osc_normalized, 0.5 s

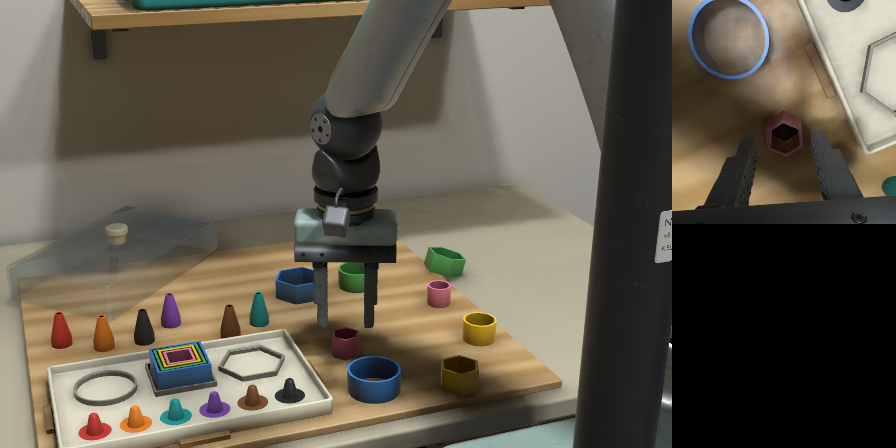R 410 160 61, 0 0 -100, 37 93 0, 41. Base. Camera -519 507 537, 88 -32 -35, -34 -94 0

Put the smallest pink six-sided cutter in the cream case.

[0.007, 0.003, -0.157, 0.000, 0.000, 0.000, 0.25, 0.000, 0.000, 0.000]
